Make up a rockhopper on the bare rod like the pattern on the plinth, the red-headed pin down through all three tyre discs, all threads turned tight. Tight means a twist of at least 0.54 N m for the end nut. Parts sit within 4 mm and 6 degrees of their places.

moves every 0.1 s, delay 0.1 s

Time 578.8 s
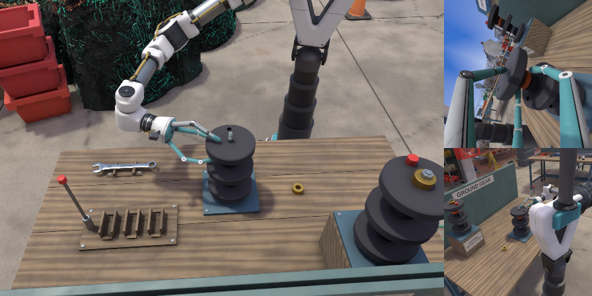C547 R490686427593516468486599509058t500464699i531518700m470518699e451653535

hold
hold
hold
R499498502
R496498503
R490498505
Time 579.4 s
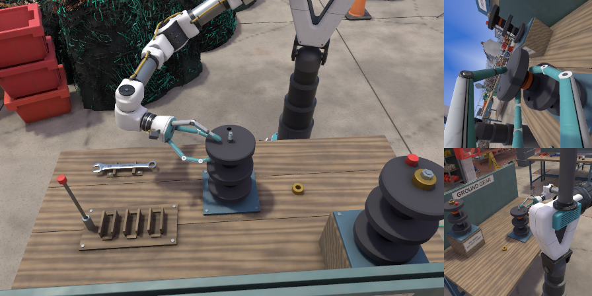C547 R490686427593516468486599510058t500464699i531518700m470518699e451653536

R485498506
R479495509e497493497
R476491510e496490497
R480483510500498502500
R490475508500497505500t500503500i498499500m502499500
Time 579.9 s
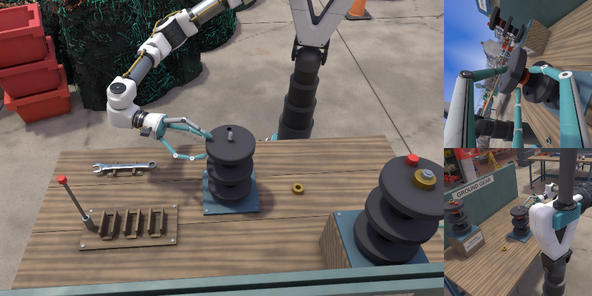C547 R483684429593516468486599509058t500464699i531518700m470518699e450651536

R506463504499493510500t500504499i494496498m505497499
R522455501499491513500t500513497i483490495m516490496
R538449497499488517500t500503499i496497499m504498499
R551452495500486520500t500497501i505503501m496502501
R560461494500485522500i510506503
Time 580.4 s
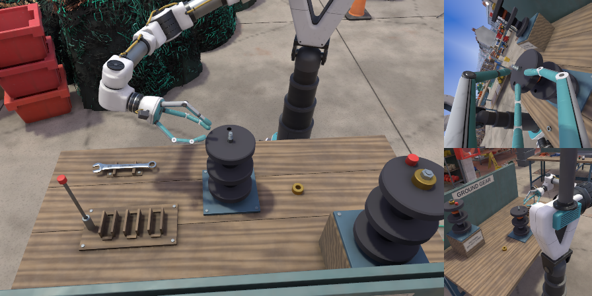C547 R485671431593529477472596507033t500474697i519511696m481511697e446643536

R565474494500484523500
R568492493500484523500
R569507493500484523500
R570522493500484523500e520499455
R569531493499484523500e525501453
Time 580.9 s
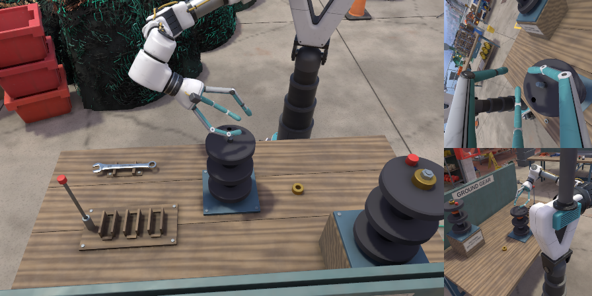C547 R511664430581559498441581496052t500467699i528516699m472516699e449637521

R566539494499484523500e529503452
R561545495499484523500
R554553495499484523500
R549558496499484523500
R545563496499484523500
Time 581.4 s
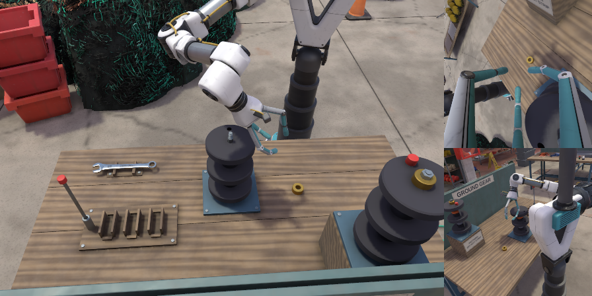C547 R537683428554583515420556478052t500467699i528516699m472516699e462639500

R543565497499484523500
R541566497499484523500
R540564498499485522500
R535556498499486519500
R529547499499489516500e547509478
